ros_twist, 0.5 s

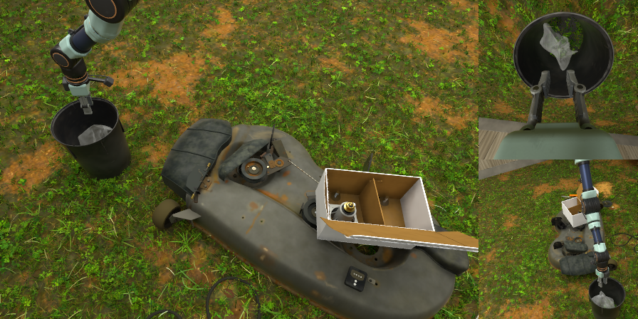R 382 -228 334, 12 -7 -99, 6 100 -6, 30. Base. Camera 58 665 1158, -14 -55 -82, -97 23 1

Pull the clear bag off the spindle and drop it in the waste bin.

twist: {linear: {x: -0.005, y: 0.003, z: 0.050}, angular: {x: 0.04, y: 0.07, z: 0.00}}
gripper: {position: 0.084}
cmd_vel: {linear: {x: 0.000, y: 0.000}, angular: {z: 0.000}}
